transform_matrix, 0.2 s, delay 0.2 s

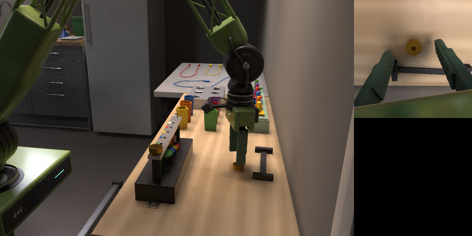R 717 111 42, 0 0 -100, -25 97 0, 68. Base. Camera 718 -699 426, -18 93 -33, 98 19 0
matrix: -0.967 -0.254 0.002 0.717 -0.254 0.967 -0.003 0.111 -0.001 -0.003 -1.000 0.042; gripper: 0.068
base: 0.000 0.000 0.000

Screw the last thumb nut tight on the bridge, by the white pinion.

matrix: -0.967 -0.255 0.002 0.723 -0.255 0.967 -0.003 0.112 -0.001 -0.003 -1.000 0.011; gripper: 0.041
